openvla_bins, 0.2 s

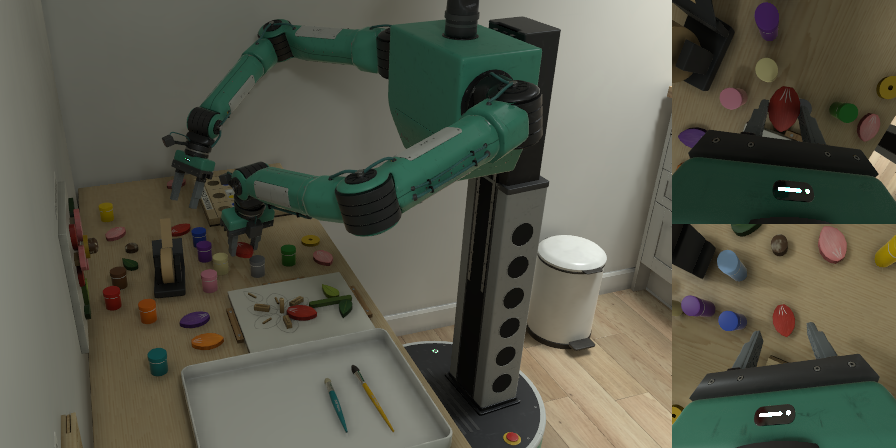R -398 -64 1922, -28 95 13, -77 -31 56, 66. L -215 54 1699, -19 70 69, 85 -24 47, 45. Base. Camera 936, 1 -88 -47

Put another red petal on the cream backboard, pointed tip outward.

128 128 128 128 128 128 152 131 138 111 128 155 140 81 128 128 128
